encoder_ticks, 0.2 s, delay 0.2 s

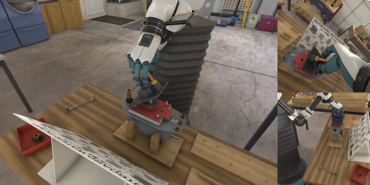R joints 25 9 106 -15 -102 33, 496 -344 297, 0 0 -100, 74 -67 0, 22, tips 15 26 124, 23 61 125, 6 66 126, -10 41 61, -21 40 55. Torso joints 450. Base. Camera 892 -458 562, -77 18 -61, 21 98 1
2329,2153,3257,1875,892,2429,22,15,26,124,23,61,125,6,66,126,-10,41,61,-21,40,55,450,0,0,2048

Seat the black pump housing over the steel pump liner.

2341,2122,3235,1860,913,2403,5,15,29,123,23,60,125,6,60,124,-10,41,60,-20,40,55,450,0,0,2048
